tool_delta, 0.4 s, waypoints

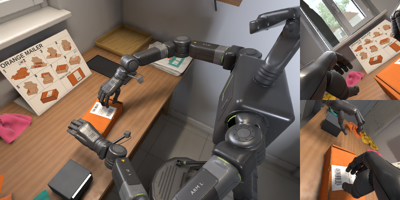R -123 736 649, -12 99 -10, -68 -16 -71, 28, tips 15 25 124, 21 67 126, 4 69 126, -13 71 123, -29 72 110. L -220 713 467, -60 67 44, 54 74 -39, 46, tips 15 -17 125, 21 -78 125, 4 -78 125, -13 -76 122, -27 -80 110. Base. Camera 856, 8 73 68, 99 -10 0

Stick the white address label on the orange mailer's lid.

R430433460486491538519t500491500i500511499m500508499r501507499l501507499 L501501500500500500505t500503500i500498500m500498500r500495500l500498500 B500500500
